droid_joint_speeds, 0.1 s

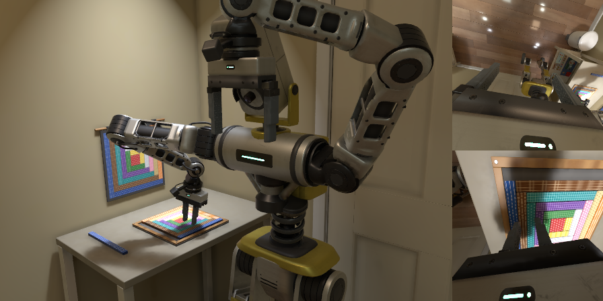R joints 107 59 115 140 -55 -64 139, -33 -437 53, 4 -16 -99, 23 -96 16, 30. L joints 159 31 -124 86 -36 105 -137, 359 184 510, 0 0 -100, 0 -100 0, 110. Torso joints 471. Base. Camera 851 624 628, -70 -68 -22, -69 72 -3

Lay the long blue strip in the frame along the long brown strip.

[0.15, -0.91, 0.05, -0.49, -0.70, 0.61, 0.32, 0.73, 0.00, -0.01, 0.00, 0.00, 0.00, 0.00, 0.00, 0.00, 0.000, 0.000, 0.000, 0.00]
